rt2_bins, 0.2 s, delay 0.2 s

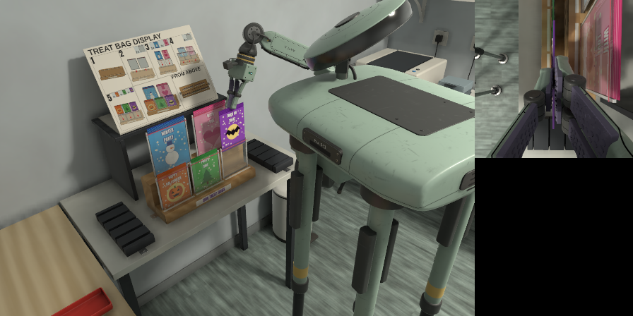R 590 93 323, -9 42 -90, 98 21 1, 1. Base. Camera -517 619 862, 77 -37 -53, -46 -88 -6

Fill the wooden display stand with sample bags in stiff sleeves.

0 128 128 96 128 128 128 255 128 128 128
